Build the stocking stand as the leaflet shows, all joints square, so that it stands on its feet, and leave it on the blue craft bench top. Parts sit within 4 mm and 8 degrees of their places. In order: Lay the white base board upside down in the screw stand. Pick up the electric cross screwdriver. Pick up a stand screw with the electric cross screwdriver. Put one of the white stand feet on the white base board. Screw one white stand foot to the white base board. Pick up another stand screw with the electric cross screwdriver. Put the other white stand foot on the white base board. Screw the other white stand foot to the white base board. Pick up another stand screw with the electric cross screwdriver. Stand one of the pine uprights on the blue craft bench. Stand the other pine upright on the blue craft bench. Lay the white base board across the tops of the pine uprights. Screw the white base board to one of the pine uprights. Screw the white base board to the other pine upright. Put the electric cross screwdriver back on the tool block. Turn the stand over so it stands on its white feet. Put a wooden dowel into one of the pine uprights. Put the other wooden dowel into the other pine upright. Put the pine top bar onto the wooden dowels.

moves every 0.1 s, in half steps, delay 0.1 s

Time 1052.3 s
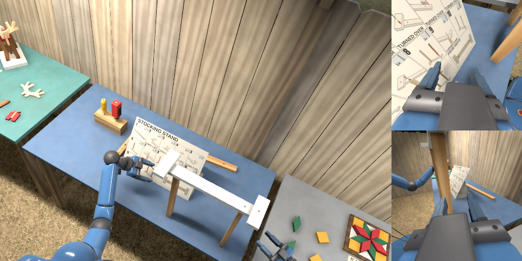C551 R623823376432500574573488567049e597848295 L500857463582557507496518402074e450859387

R561478475501522510500
R567474470499524511500
R564474469499522511500
R548480476500518508500
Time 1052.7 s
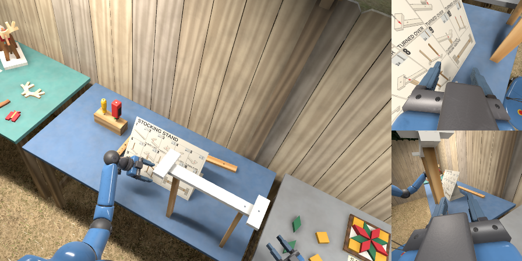C551 R636818370445496583584494555049e601847289 L500857463582557507496518402074e450859387

R528488486500512506500
R513494494
hold
R500500500
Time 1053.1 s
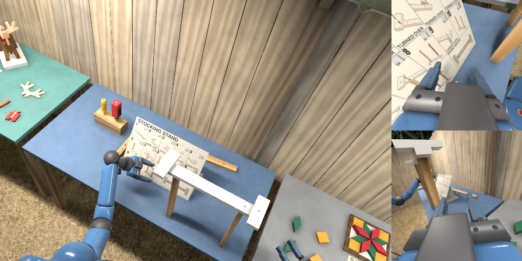C551 R642816368451494587587497549049e602847287 L500857463582557507496518402074e450859387

hold
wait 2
B500499504
B499496516
B499491532
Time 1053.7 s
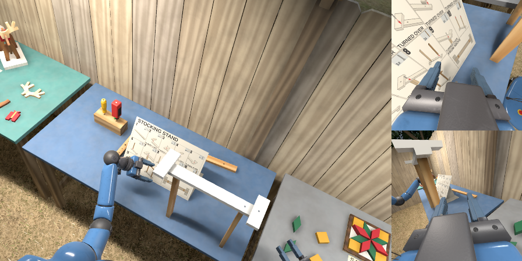C551 R641816369450494587587497549049e602847289 L499857463582557508497518402074e448859386

L499498498 B498486547
B498482558
B498480565
B498479567
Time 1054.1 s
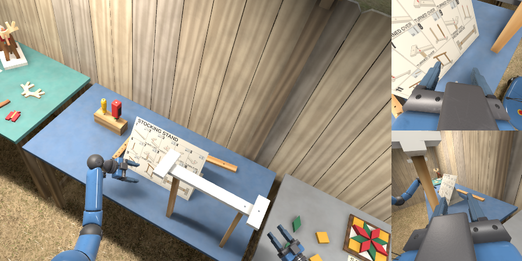C551 R630816388438494578578497562049e603847305 L474857459580557521512518402074e436859374

B498480565
B498482558
B498486547
B499490533
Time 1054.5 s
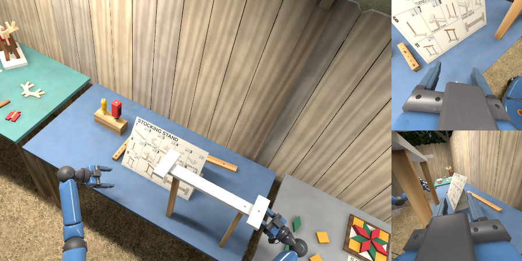C551 R612816409424494565565497576049e602847321 L446857449574557535530518406074e425859360

B499495518
hold
hold
hold
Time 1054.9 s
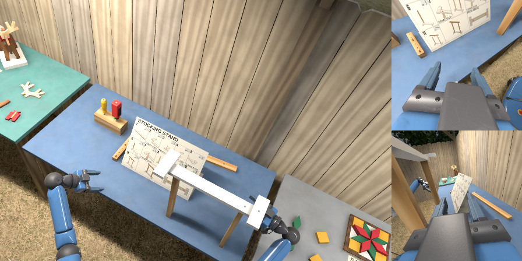C551 R607816414421494561561497579049e601847324 L440857446573557539535518408074e423859357

hold
hold
R504510492495498498517 L517496500499506496492
R508522480489496498500 L540490501497512492500
